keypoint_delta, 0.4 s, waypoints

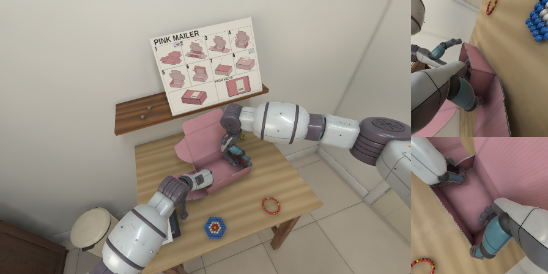R 92 707 511, 53 77 -36, -57 64 51, 71, tips 22 13 153, 30 104 155, 6 104 154. L -108 748 462, -24 79 56, -91 2 -41, 0, tips 17 -48 152, 25 -64 154, 6 -65 154. Base. Camera 1551, -8 71 70, 99 11 0

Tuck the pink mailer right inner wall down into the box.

R518502478463547502449517546t500495500i500504500m500504500 L497524505499503493499504493t508474490i503518492m500508496 B500500501
